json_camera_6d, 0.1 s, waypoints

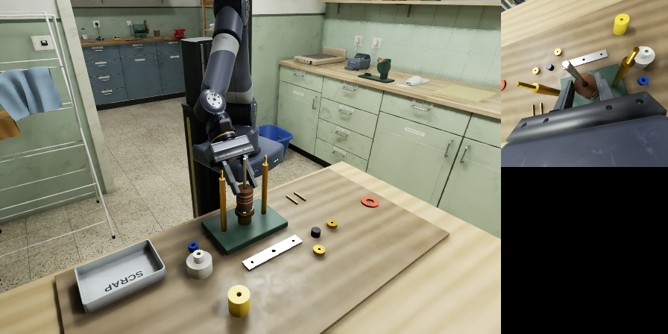R -15 48 745, 40 90 -16, -82 27 -51, 41. Base. Camera 1360, 1 -88 -48
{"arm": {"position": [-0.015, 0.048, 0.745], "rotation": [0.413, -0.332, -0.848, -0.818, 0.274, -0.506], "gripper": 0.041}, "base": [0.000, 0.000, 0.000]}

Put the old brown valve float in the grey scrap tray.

{"arm": {"position": [-0.014, 0.004, 0.721], "rotation": [0.416, -0.336, -0.845, -0.814, 0.276, -0.511], "gripper": 0.035}, "base": [0.000, 0.000, 0.000]}
